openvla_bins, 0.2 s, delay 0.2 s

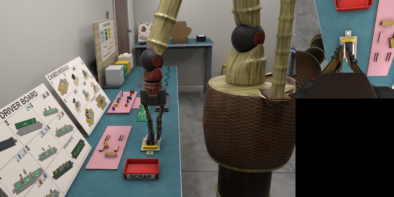R 27 130 1046, 4 95 32, -100 1 10, 12. Camera 1339, -4 -94 -33

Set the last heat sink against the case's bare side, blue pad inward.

127 124 127 128 128 128 99
